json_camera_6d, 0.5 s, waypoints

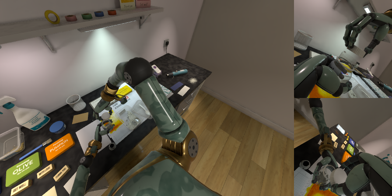R -218 95 515, -3 65 76, -82 42 -39, 36, tips 12 13 104, 18 61 105, 3 62 105. L -204 147 568, 76 -41 52, 63 65 -42, 19, tips 12 -24 102, 17 -57 103, 3 -53 104. Camera 1386, 0 -65 -76
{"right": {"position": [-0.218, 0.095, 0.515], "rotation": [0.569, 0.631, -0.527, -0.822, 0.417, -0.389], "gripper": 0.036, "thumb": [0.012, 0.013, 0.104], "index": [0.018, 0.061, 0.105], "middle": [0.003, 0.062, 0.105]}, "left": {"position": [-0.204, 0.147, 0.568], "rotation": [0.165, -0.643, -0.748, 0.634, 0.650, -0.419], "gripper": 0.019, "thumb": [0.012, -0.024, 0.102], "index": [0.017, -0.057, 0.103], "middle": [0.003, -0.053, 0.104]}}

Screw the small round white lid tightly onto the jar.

{"right": {"position": [-0.225, 0.114, 0.502], "rotation": [0.684, 0.559, -0.468, -0.729, 0.498, -0.470], "gripper": 0.021, "thumb": [0.013, 0.036, 0.099], "index": [0.017, 0.047, 0.101], "middle": [0.003, 0.053, 0.103]}, "left": {"position": [-0.204, 0.147, 0.568], "rotation": [0.166, -0.643, -0.748, 0.634, 0.650, -0.418], "gripper": 0.004, "thumb": [0.016, -0.054, 0.090], "index": [0.017, -0.040, 0.098], "middle": [0.004, -0.037, 0.096]}}
